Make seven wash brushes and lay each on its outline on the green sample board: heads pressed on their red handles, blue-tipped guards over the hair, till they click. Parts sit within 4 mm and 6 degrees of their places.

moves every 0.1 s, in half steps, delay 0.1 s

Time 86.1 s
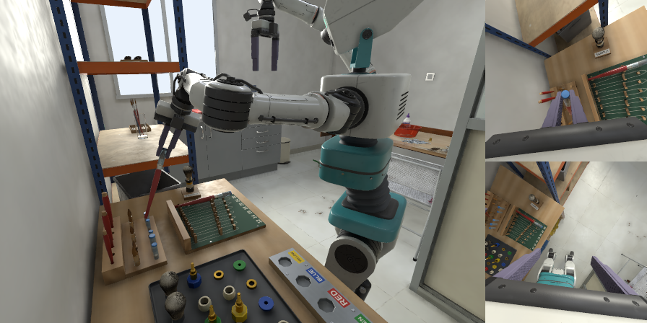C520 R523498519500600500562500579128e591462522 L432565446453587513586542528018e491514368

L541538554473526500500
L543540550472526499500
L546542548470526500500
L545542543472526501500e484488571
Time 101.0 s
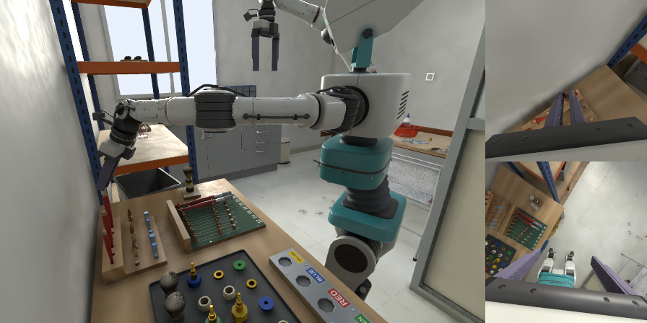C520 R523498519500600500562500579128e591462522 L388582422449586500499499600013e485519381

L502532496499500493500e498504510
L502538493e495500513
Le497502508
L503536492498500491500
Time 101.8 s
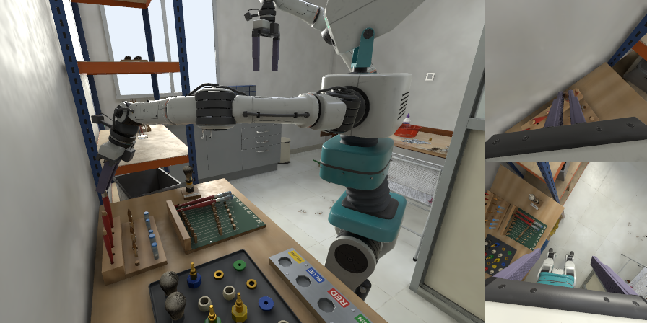C520 R523498519500600500562500579128e591462522 L388584422450587500500499600014e484519382

L500504497500500500500
L500500497500500500510
L499500499500500500509
hold
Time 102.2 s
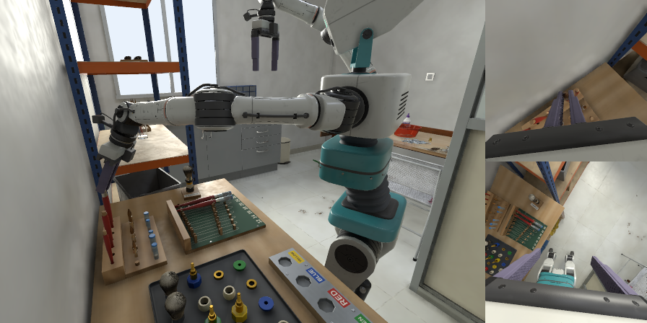C520 R523498519500600500562500579128e591462522 L388584421450587500500500600014e485519381

hold
hold
hold
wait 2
L517500501
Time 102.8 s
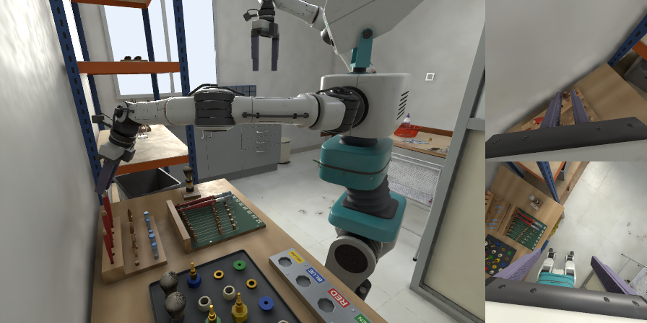C520 R523498519500600500562500579128e591462522 L387584421450587500500500600023e484519381

L533500500
L554500497
L573504494500498503500
L580516481498498507500
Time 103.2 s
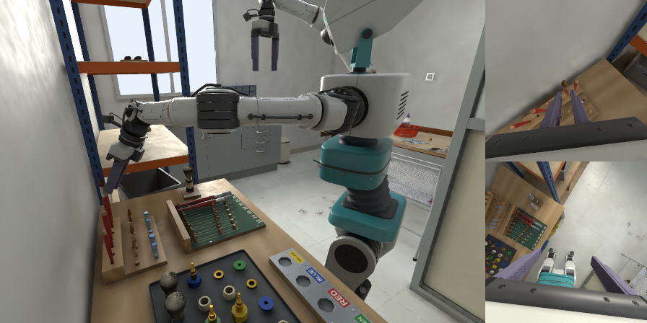C520 R523498519500600500562500579128e591462522 L396584421449586500499500600023e487518375

L579526468499498511500
L574536454499498514500
L569542448499498517500
L565544447501498518500
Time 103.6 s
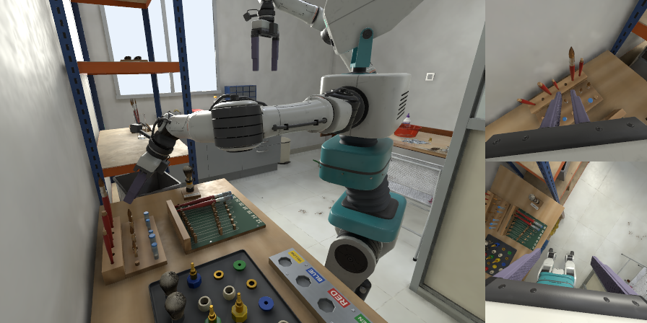C520 R523498519500600500562500579128e591462522 L413590413441581498498501600023e497522358

L562544449501498518500
L555548456499498514500
L543552467499498511500
L524546481
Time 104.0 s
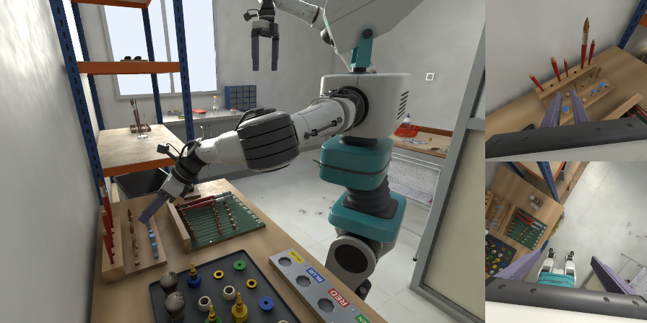C520 R523498519500600500562500579128e591462522 L426600403431572497496500600023e509526345

L509536495500500503500
L500520500
hold
hold
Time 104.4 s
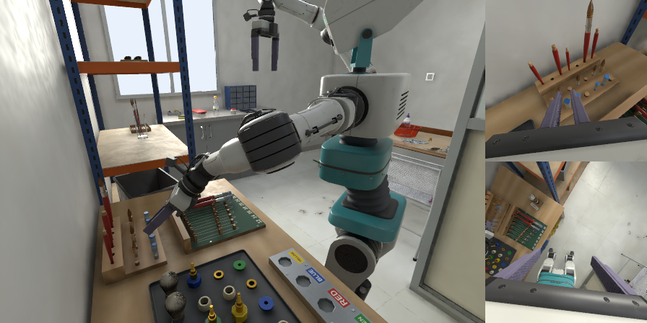C520 R523498519500600500562500579128e591462522 L428607402429570497496500600023e510527345

hold
hold
L500510500
L501522499
L501536499
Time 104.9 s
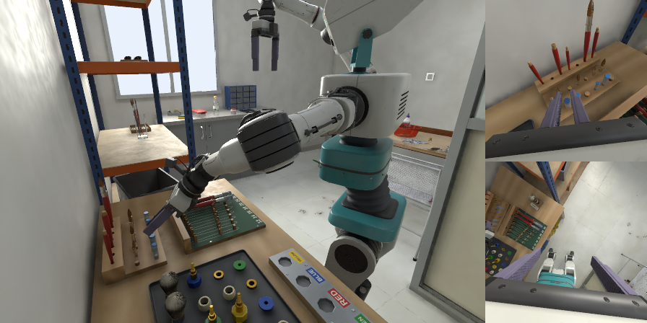C520 R523498519500600500562500579128e591462522 L428608401429571497496500600023e510527345

L500542500
L500538500
L500528500
L501516499
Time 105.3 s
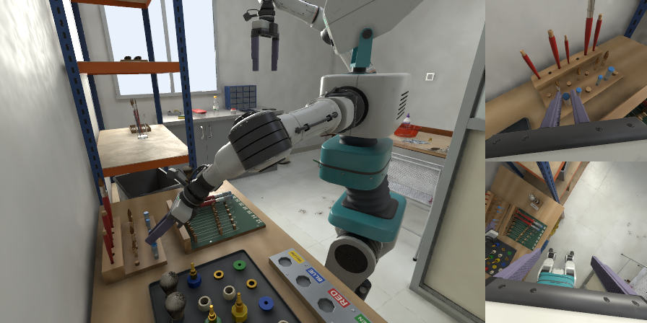C520 R523498519500600500562500579128e591462522 L428616402429571497496500600023e506527348

L500506500
L500502500
hold
L500500500500500500477
hold
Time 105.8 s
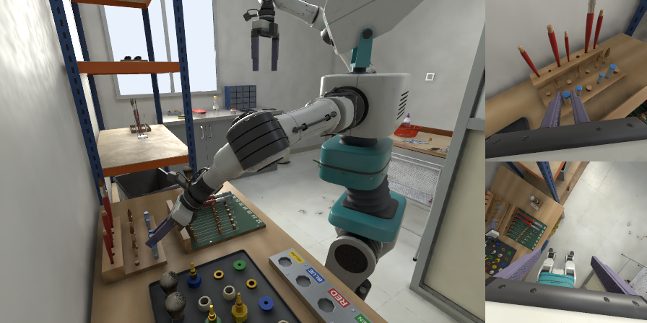C520 R523498519500600500562500579128e591462522 L428618401429571497496500600023e505528349

hold
hold
hold
hold
L500484500
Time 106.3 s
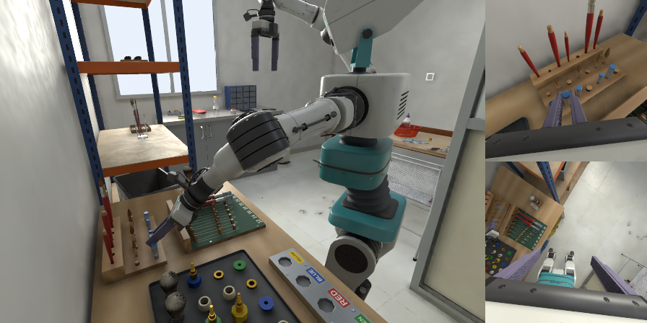C520 R523498519500600500562500579128e591462522 L428618401429571497496500600017e505528349

L500464500
L500438500
L496418501
L485412511
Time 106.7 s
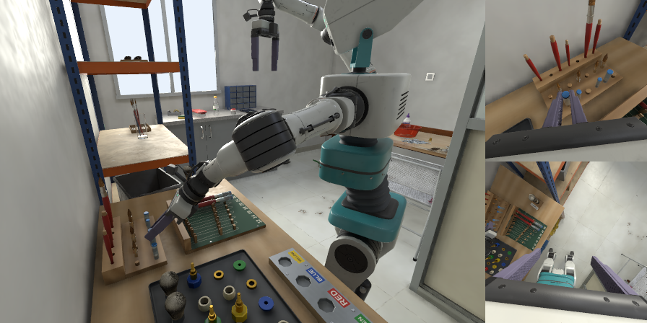C520 R523498519500600500562500579128e591462522 L428610401429571497496500600017e509527346

L472412523499502501500
L456420535500502503500
L447428543
L442430547498502504500
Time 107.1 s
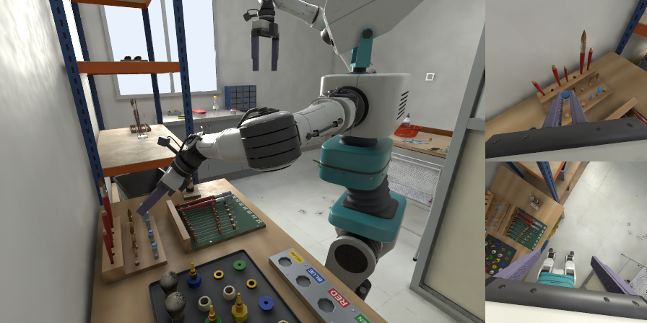C520 R523498519500600500562500579128e591462522 L422591406429570498497500600017e509526346

L441430548500502506500
L442432547
Re500500500 L441432545501502504500e459478548
L440434544500502506500
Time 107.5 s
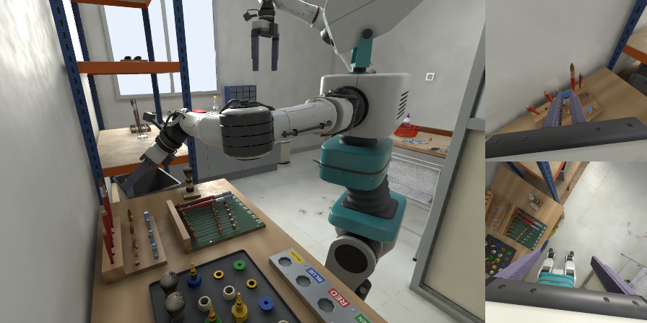C520 R523498519500600500562500579128e591462522 L410576416427569498498500600017e500524355

L439438537
L440458520500502503500
L438474503
L448490490
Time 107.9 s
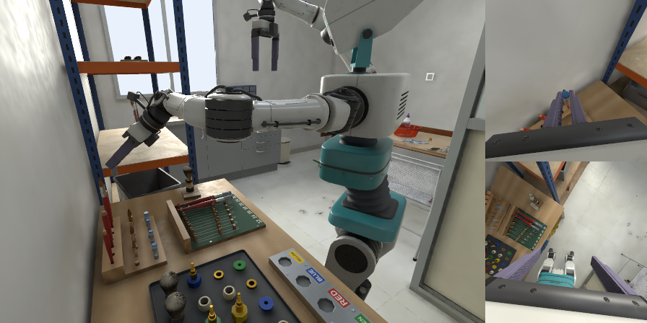C520 R523498519500600500562500579128e591462522 L396563424426567499499500600017e492519365

L462498485
L481502491
L494502497
hold
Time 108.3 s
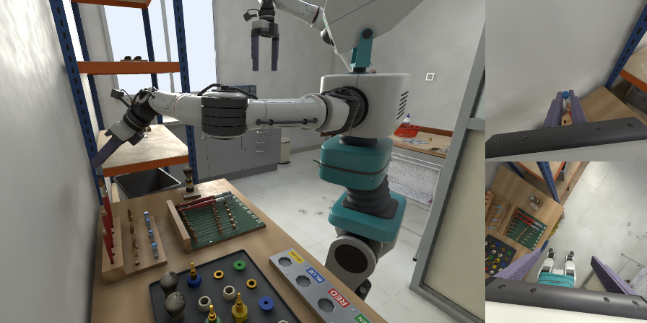C520 R523498519500600500562500579128e591462522 L388562422425567500499500600017e490519368

hold
hold
L500510500
L500520500
L500528500
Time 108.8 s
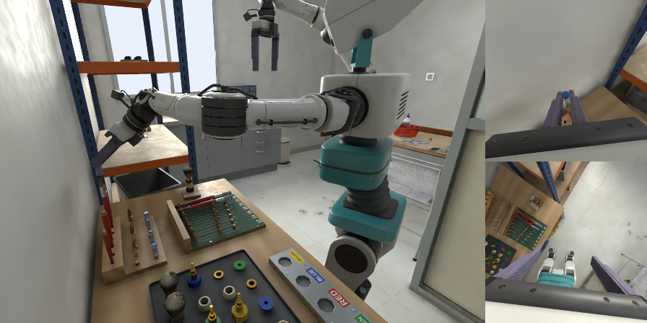C520 R523498519500600500562500579128e591462522 L388563422425566500499500600017e490519368

L501530499
L501528499
L500524500
L500520500
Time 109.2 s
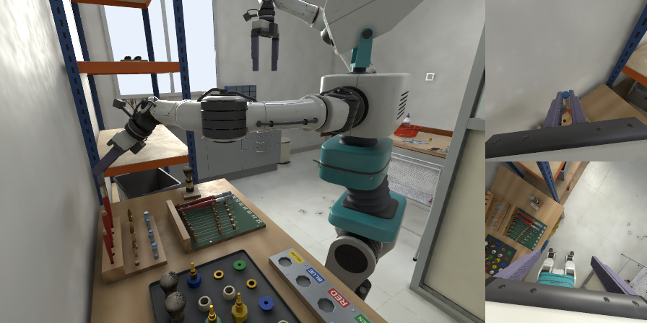C520 R523498519500600500562500579128e591462522 L388569421425566500499500600017e490521368

L500514500
L500512500
L500512500
L500508500
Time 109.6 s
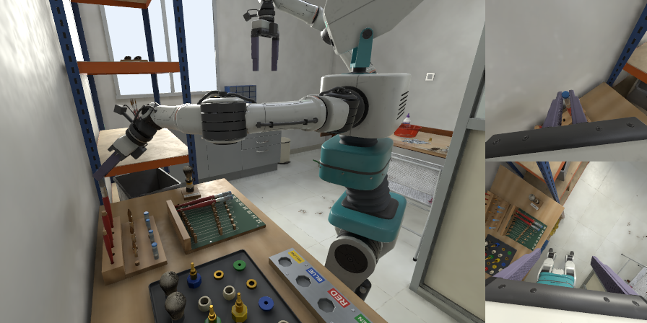C520 R523498519500600500562500579128e591462522 L388573421425566500499500600017e490522368

hold
hold
L497506500499500496500
L494512500500500492500
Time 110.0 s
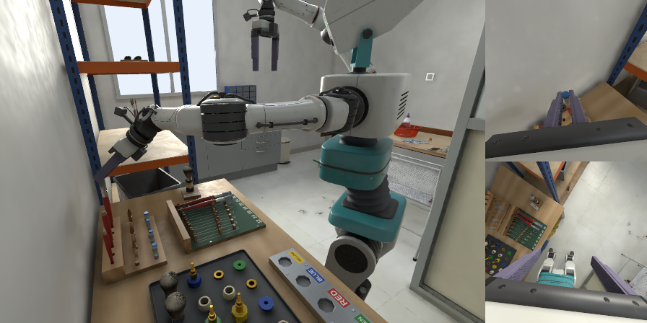C520 R523498519500600500562500579128e591462522 L388574421425566500499500600017e490522368

L496516501500500492500e494490514
L497518500499500493500e495496510
L500520497500500494500e497504506
L503524494500500494500e500504500
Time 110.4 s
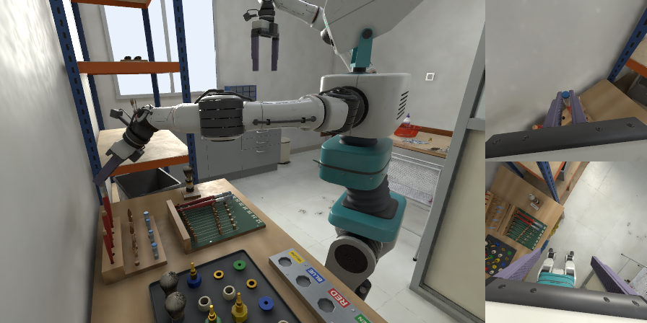C520 R523498519500600500562500579128e591462522 L387577421429570500499500600017e489521370

L503524494e500504500
L502524496e498502504
hold
hold
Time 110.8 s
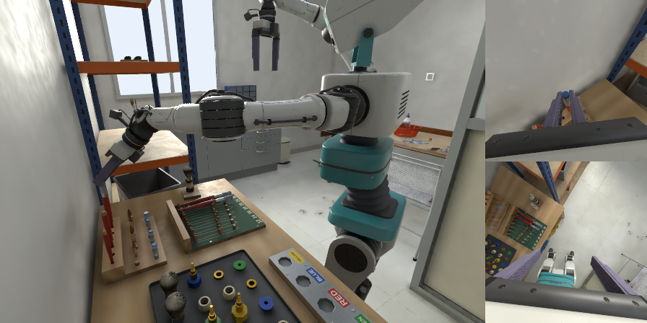C520 R523498519500600500562500579128e591461522 L387577421429570500500499600017e489521370

L500508497497500497500
L500490500499502499500
L499460501500512500500
L500430503500524500500
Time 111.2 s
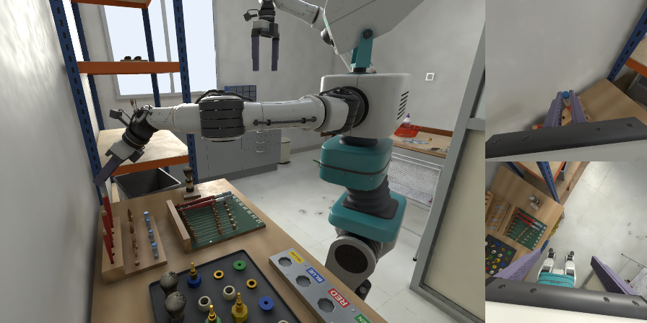C520 R522499519500600500562500579128e591462522 L387577421429571500500500600017e489521370

L504418502500532500500
L507418505500536500500
L515432511500538500500
L527450518499540501500
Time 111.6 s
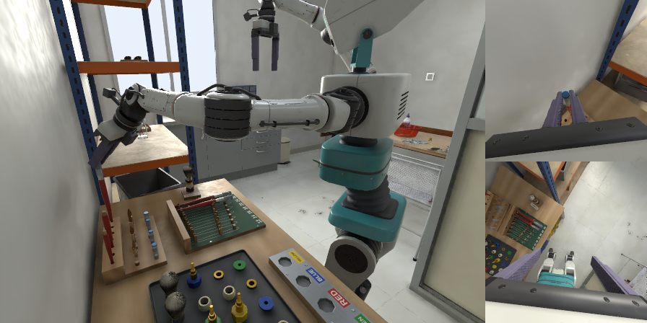C520 R523498519500600500562500579128e591462522 L387560422431571516522500597017e492519365

L541472530494538500500
L545492540489536499500
L541502552483532499500
L538508554477530499500e489486518
